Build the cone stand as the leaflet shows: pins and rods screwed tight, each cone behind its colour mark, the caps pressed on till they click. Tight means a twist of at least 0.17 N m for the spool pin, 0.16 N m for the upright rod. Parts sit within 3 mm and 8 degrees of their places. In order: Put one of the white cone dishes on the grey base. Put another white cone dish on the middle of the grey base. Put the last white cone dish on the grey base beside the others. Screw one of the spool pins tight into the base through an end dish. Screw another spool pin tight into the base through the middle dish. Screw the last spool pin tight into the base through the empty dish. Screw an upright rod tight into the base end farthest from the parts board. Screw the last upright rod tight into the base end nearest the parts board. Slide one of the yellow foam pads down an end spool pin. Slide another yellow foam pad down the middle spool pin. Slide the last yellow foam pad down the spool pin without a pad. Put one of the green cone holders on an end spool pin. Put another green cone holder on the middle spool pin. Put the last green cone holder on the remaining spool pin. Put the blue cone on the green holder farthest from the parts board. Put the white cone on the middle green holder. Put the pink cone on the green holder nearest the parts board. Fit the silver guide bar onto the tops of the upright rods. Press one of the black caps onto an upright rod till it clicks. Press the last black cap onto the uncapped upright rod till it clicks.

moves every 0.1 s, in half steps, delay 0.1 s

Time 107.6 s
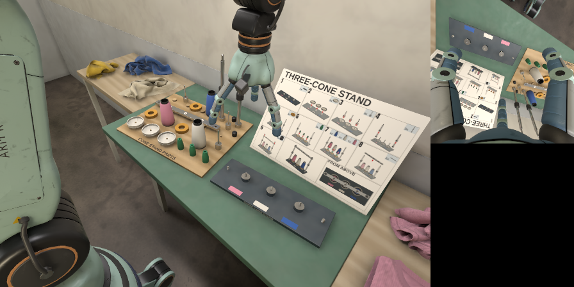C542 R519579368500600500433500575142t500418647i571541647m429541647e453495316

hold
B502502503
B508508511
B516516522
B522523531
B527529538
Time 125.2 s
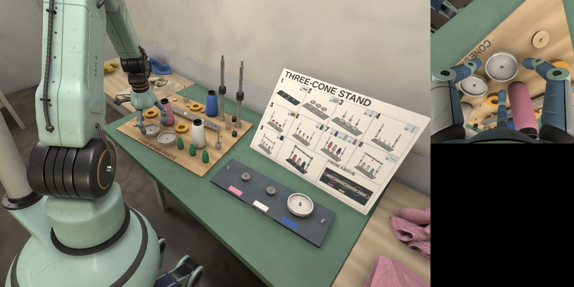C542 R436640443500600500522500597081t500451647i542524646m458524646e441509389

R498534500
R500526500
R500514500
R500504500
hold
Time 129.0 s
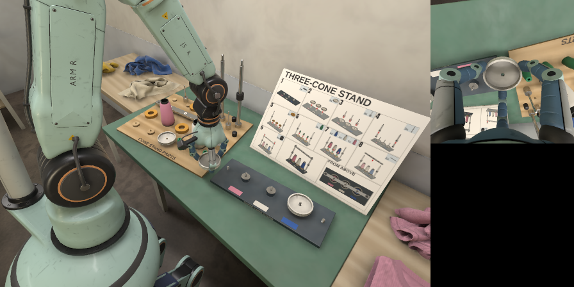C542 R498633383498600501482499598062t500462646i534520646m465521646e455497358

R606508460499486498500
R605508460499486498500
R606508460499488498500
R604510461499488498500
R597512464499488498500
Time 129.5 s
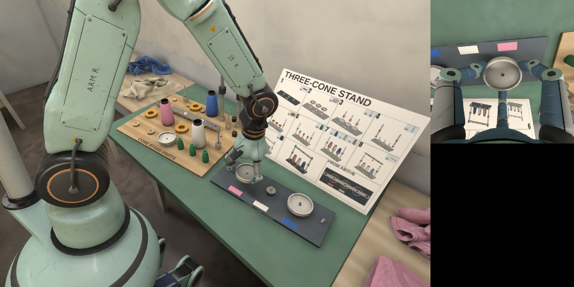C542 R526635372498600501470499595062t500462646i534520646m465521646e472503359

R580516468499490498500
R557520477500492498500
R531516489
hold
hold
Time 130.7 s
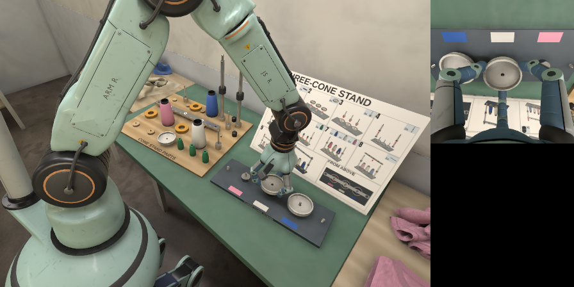C542 R542640365500600500463500593062t500462646i534520646m465521646e485511358

R500512500
R500510500
R500508500
R500508500
R500510500
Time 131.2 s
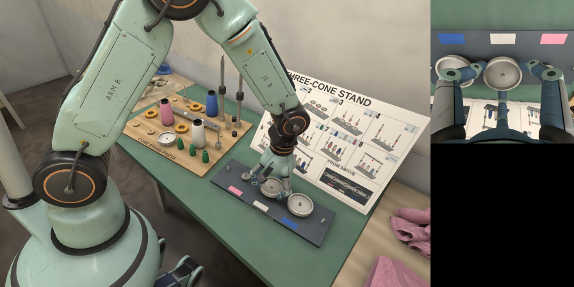C542 R542642365499600500463500593062t500462646i534520646m465521646e486512359

R500510500
R500510500
R500510500
R500510500
hold
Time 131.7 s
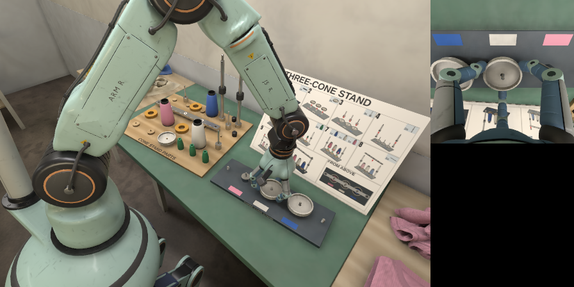C542 R542645365500600500463500593062t500462646i534520646m465521646e488514359

hold
R500504500t500509498i486494497m513493497
R500502500t500503499i495498499m505498499
Rt500499500i501500500m499500500
R500498500t500497500i503502500m498501500
R496478499t500495500i504502500m496502500
R487456501t500490500i507504500m493504500
R453452509500504500500t500493500m494503500
R416460517500510500500i504502500m497501500
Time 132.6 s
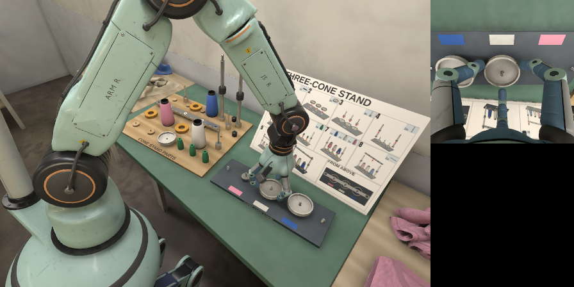C542 R540639365500600500463500593077t500453646i540523646m459524647e481508358

R396470520500512500500
R392474521500512500500
R391478523500510502500
R391478525500510502500
R396480530500512502500
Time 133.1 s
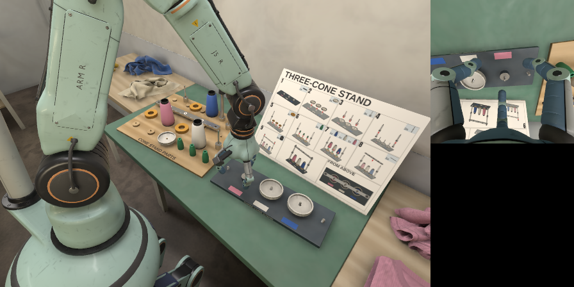C542 R511631371501600500473501596081t500452646i542524646m457524646e458497356

R398482537500512502500
R398482547500512502500
R402482556501512502500
R410486567501514502500
R416488574501514502500
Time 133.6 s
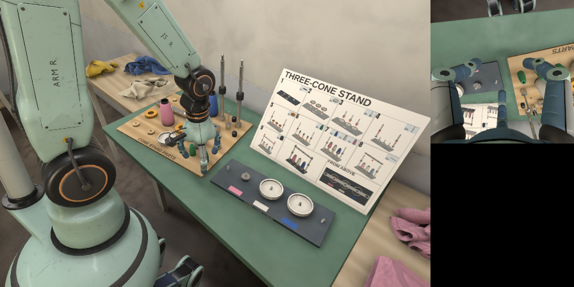C542 R485626384501600499484501599081t500452646i542524646m457524646e443493350

R424490584501512502500
R433492591501512502500
R438494594501512504500
R444498595501512502500
R446508596501510502500
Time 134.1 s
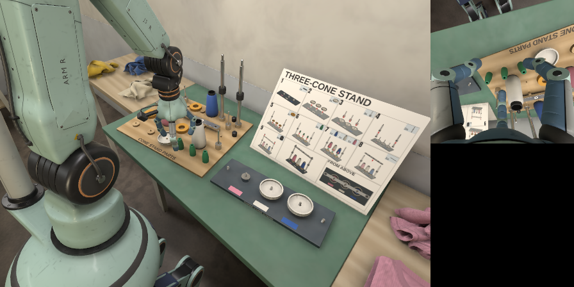C542 R468623404501600499495501600081t500452646i542524646m457524646e444494354

R449522593501510502500
R456540580501510502500
R463556567502508500500
R477562544
R489558520
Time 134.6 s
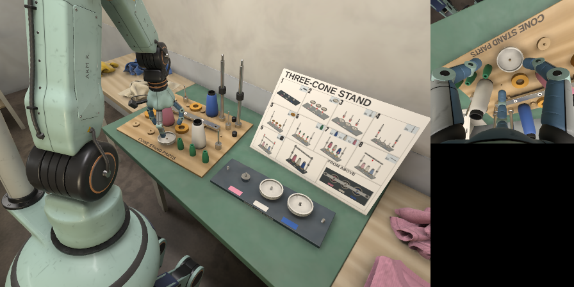C542 R454633428501600499505501600081t500452646i542524646m457524646e447502377

R496536507
R500514502
R500506500
hold
hold
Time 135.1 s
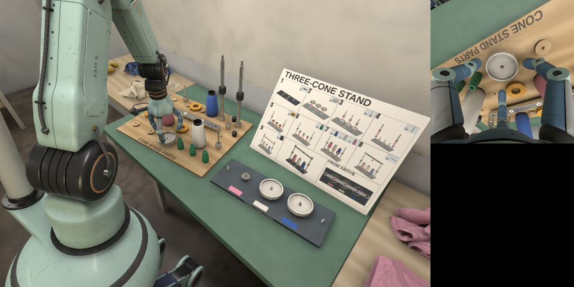C542 R454640429501600499505501600081t500452646i542524646m457524646e447505381

hold
R500516500500502500500
R500532498
R500534500
R500528500
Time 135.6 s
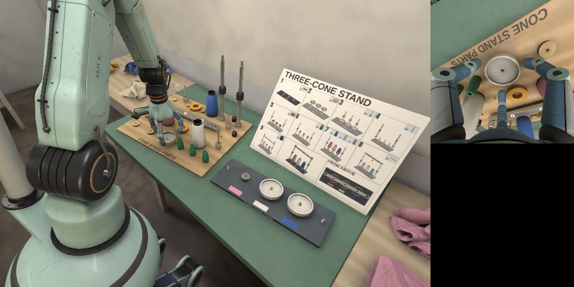C542 R454645429500600499505501600081t500452646i542524646m457524646e448507385

R500514500502500500500
hold
R500500500
hold
Rt500505500i495498500m504498500
hold
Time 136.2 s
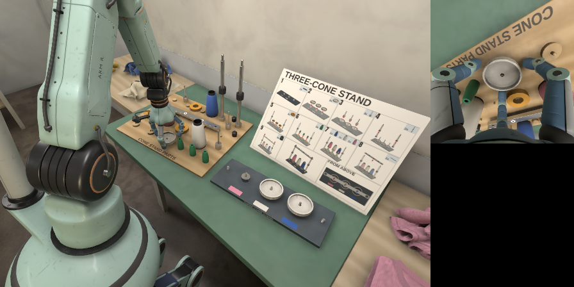C542 R454647429500600500505500600080t500453646i541524646m458524646e449508386

Rt500505500i496498500m504498500
Rt500505500i496497500m504498500
Rt500505500i496497500m504498500
Rt500505500m504498500
Rt500499500i496498500m504498500
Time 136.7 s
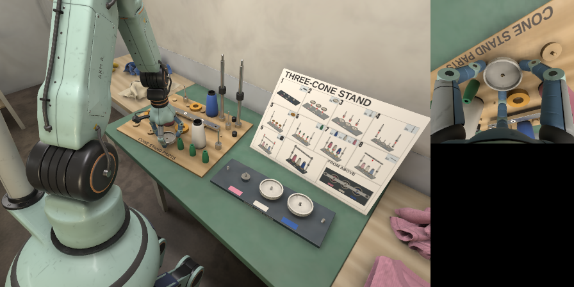C542 R454647429500600500505500600066t500460646i535520646m464521647e449508386

Rt500501500i499499500m501499500
Rt500506499i493496499m507496499
Rt500512497i487492496m513492496
Rt500515497i483490495m518490495
Rm517490495
Rt500513497
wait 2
R500476498
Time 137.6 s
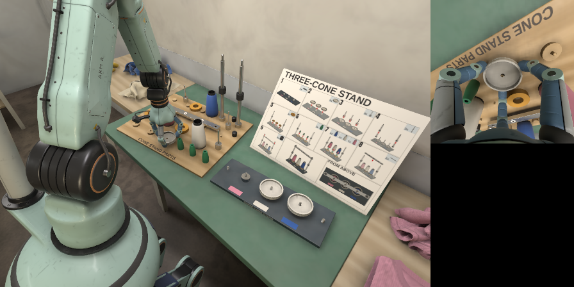C542 R454647429500600500505500600062t500461646i534519646m466520646e449508386

R501450494
R510428476500496500500
R522422454500494500500
R533442430500490500500
R540466411498488500500
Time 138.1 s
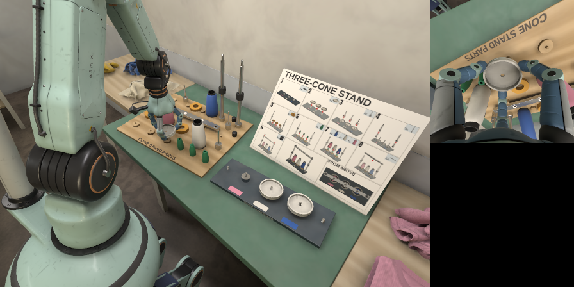C542 R457631422500600501502499600062t500461646i534519646m466520646e446498367

R546490404498486500500
R551506401498486500500m516489495
R558514405498486500500
R567514411498484500500
R578514424498484500500
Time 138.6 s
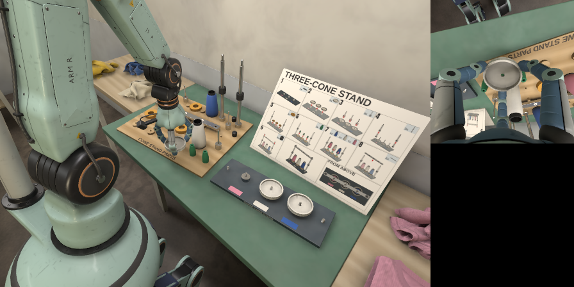C542 R471631396500600501489499599062t500461646i534519646m465520646e446494355

R590514435499484498500
R601512450499484498500
R606510462499484498500
R609510477497486497500
R612512486497486497500
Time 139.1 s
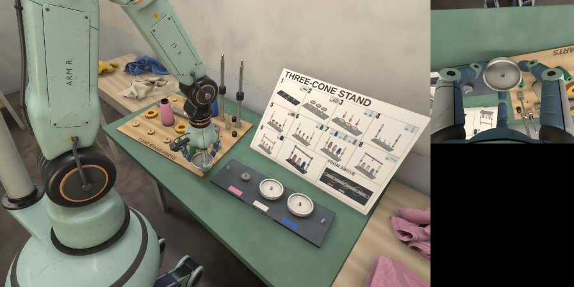C542 R496633382499600501474499597062t500461646i534519646m465520646e457498359

R612512490499486498500
R605514491499488498500
R584518494499490498500
R559520496500492498500
R533516498
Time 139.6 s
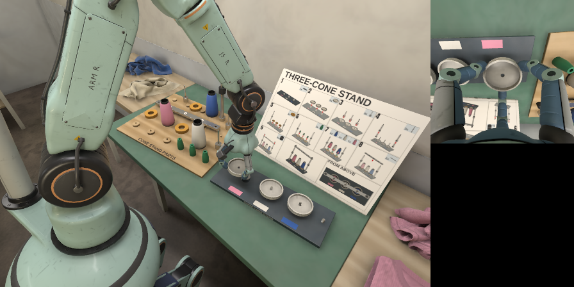C542 R521637380499600500464500593062t500461646i534519646m465520646e473505363

hold
hold
Ri484492495m515488495
hold
hold
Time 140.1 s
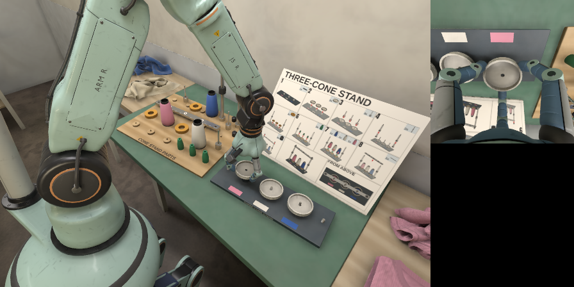C542 R524639380500600500463500593062t500461646i533520646m465520646e474506363

R500504498
R500508498498500500500
R500510498i486491496m517490495
R500510498
R500510498
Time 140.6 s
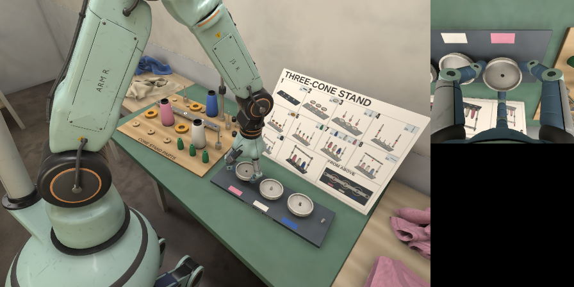C542 R524640379500600499463501593062t500461646i533520646m465519646e475507363

R500510500
R500512500
R500512500
R500510500
R500510500
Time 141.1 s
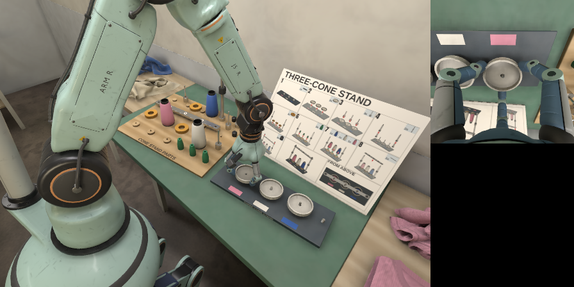C542 R524643379500600499463501593062t500461646i533519646m465520646e477508365

R500510500
R500510500
R500508500
hold
hold
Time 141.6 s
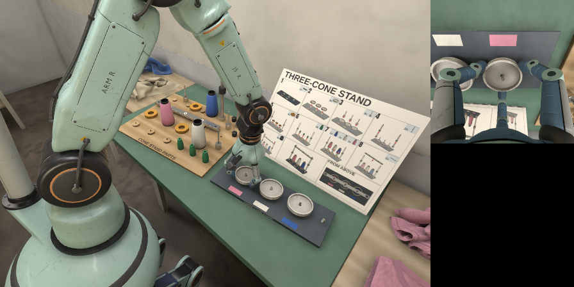C542 R524645379501600499463501593062t500461646i533519646m465520646e478509365

R500500500
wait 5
Rt500507498i493495498m508494498
R500500498t500499500i499500500m501500500
Rt500498500i502501500m498501500
Rt500496500i503502500m497502500
Rt500491500i507504500m493504500
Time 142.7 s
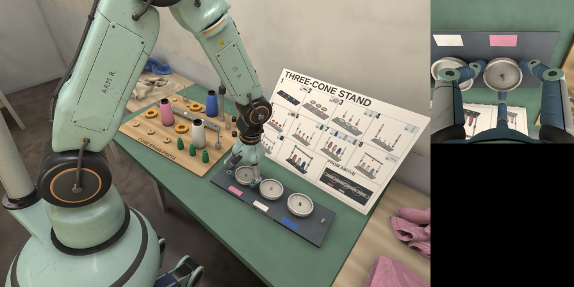C542 R524645379500600499463501593067t500459646i535521646m463521646e478509365

Ri507504500m493504500
Rt500495500i505502500m497502500
Rt500499500
hold
hold
R500492500
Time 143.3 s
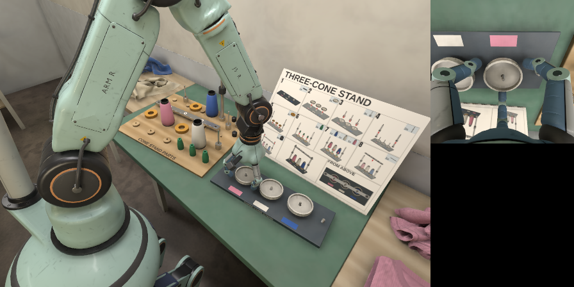C542 R524645379500600499463501593081t500452646i542524646m458525646e478509365

R500476500
R500466500
R500464500
R500474500
R500488500
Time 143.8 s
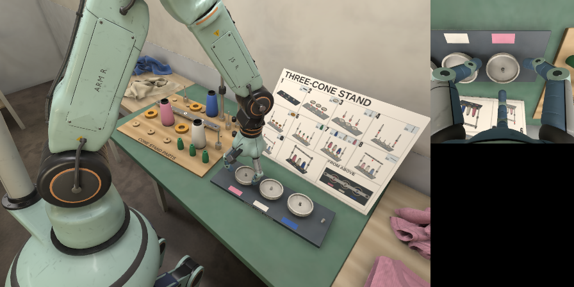C542 R524638379501600499463501593081t500452646i542524646m458525646e474506363

hold
hold
R500480500t500512500i489494500m510494500
R497462503500498500500
R486458523500490500500t500512500i490494500m510494500
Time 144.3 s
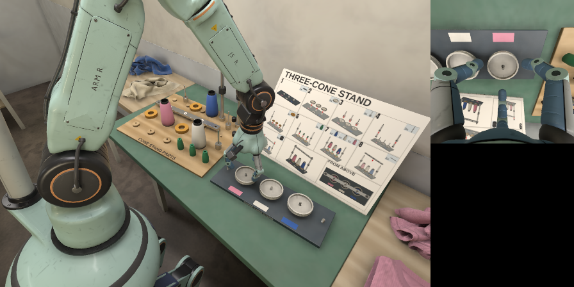C542 R524634379500600499463501593070t500458647i537521646m462522646e472504362

R472464549500482500500t500512500i490494500m510494500
R463470569500474500500t500507500i494497500m507496500
R456476580500468502500t500504499i495497499m505497499
R453482585501466502500t500503500i497499500m503498500
R454482590502466500500t500503499i497498499m504498499
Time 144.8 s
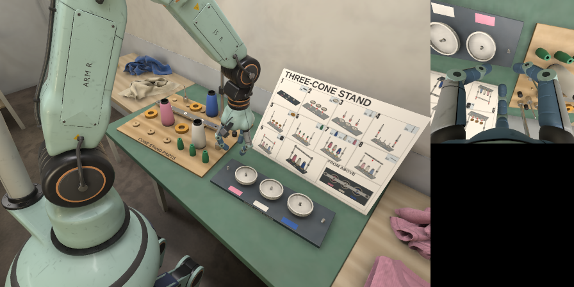C542 R515626395500600499443501582044t500471646i526515646m474515646e463501363

R452484587502466500500t500508498i491495497m509495497
R455486584501468502500t500501500i499499500m501499500
R463496567501474502500t500504499i494497499m506497498
R477506546502482500500t500499501i501500501m500500501
R488508524502490500500t500497502i503502502m498501502
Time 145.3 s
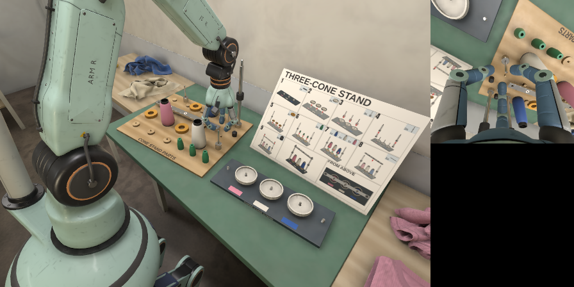C542 R504623416500600499423501563030t500476645i520511645m480512645e459502368

R496506507t500496501m496502502
hold
R500502500
R500502500
hold
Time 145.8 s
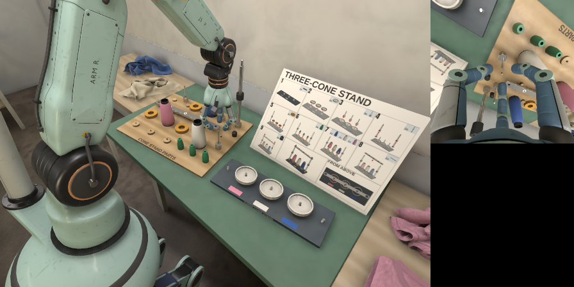C542 R503624418500600500421500561038t500473646i524514647m477513646e460502370

hold
R499518498
R499536498
R500554500
R500566502
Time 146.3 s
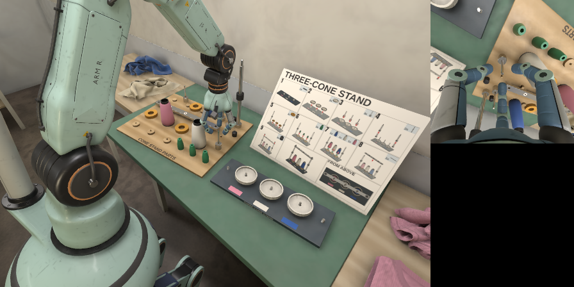C542 R503629418500600500421500561038t500473646i524514647m477513646e461504371

R500568500
R500566500
R500550500
R500534500
R500518500
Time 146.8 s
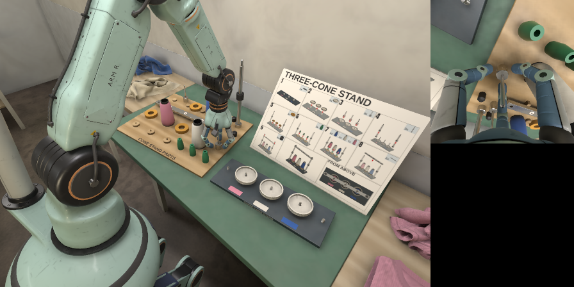C542 R503645418500600500421500561038t500473646i524514647m477513646e468511380

hold
hold
hold
Rt500504500i495497500m504498500
hold
Rt500504501i495497500m504498500
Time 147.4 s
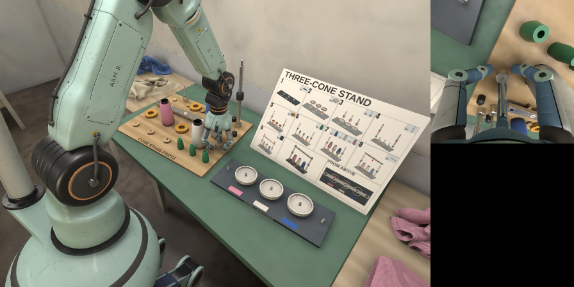C542 R503647418500600500421500561032t500476646i521512647m479512647e469512381

Rt500504501i495497500m504497500
Rt500505500i495497500m504497500
Rt500506500i495497500m504497500
Rt500506500i499499500m504498500
Rt500501500i498499499m501500500
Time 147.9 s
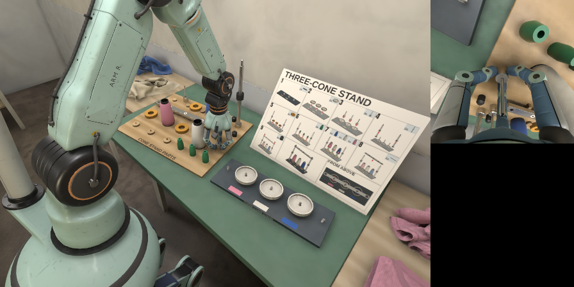C542 R503647418500600500421500561021t500482647i516509647m483509647e469512381

Rt500506497i490494495m509495496
Rt500511493i483490490m515491491
Rt500512494m516491491
Ri484491491
hold
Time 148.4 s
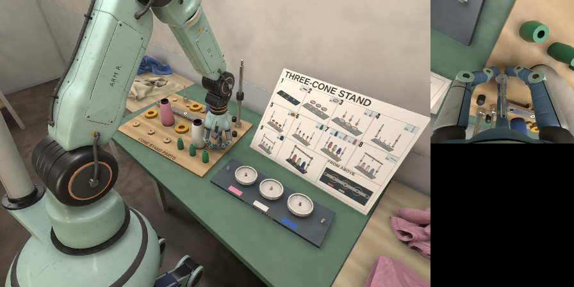C542 R503647418500600500421500561018t500483646i514508646m484508646e469512381

hold
R503476497
R507454489500498500500
R529446466500494500500i483491491m516491491
R551452442500492500500i484492491m515492491
R563466427500490500500t500512494i482491490m518491490
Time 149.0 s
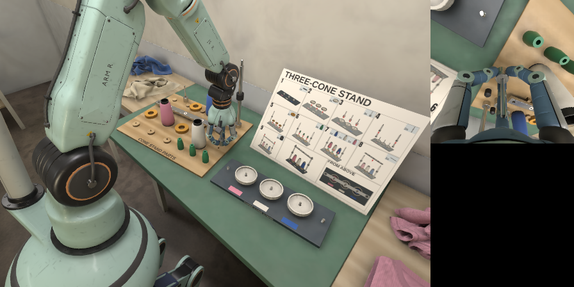C542 R507638413500600500419500559018t500483646i514508646m484508646e467508376

R569480418498488500500t500514493i480490488m520490488
R569490418498486500500t500516492i478488487m522489487
R571494419498486500500
R571498419500488500500t500515492
R571502419500488500500
